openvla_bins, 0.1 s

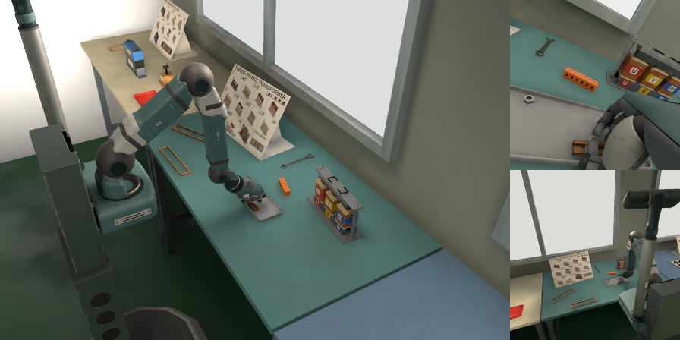R -11 120 1754, 0 63 78, 100 -7 6, 3, tips 18 34 106, 18 59 108, 6 43 68. Base. Camera 1994, -1 -81 -59

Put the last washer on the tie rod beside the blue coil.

145 126 115 128 134 133 0 127 128 128 128 128 128 128 129 128 128 128 128
